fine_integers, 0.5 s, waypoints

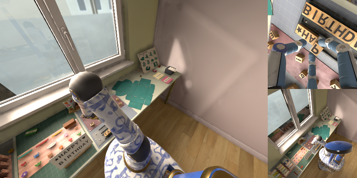R 398 -39 824, -1 -44 -90, 4 90 -44, 32, tips 0 -24 147, 21 12 147, -21 11 147. Base. Head -46 44. Camera -3 92 1536, 50 -52 -69, -72 -69 0
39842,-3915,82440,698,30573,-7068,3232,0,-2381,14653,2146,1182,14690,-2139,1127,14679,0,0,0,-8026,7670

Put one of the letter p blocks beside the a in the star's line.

39578,-3756,82216,142,30585,-6970,1767,0,-2452,14709,1641,1191,14590,-1766,1043,14581,-1,-2,1,-8022,7672
